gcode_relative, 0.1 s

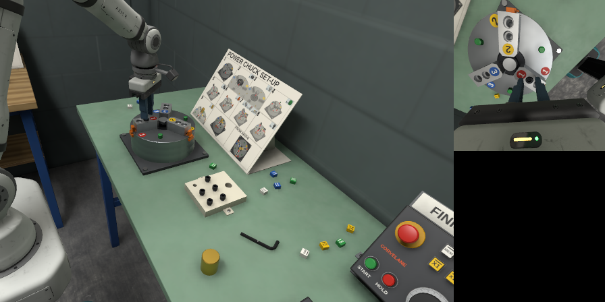R 497 211 1007, 0 0 -100, -80 -60 0, 24. Base. Camera 146 -556 1474, 55 60 -58, 79 -61 12

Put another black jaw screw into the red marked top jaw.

G91 G1 X5.4 Y-18.4 Z3.3 A0.0 B0.0 C6.6 S28.4
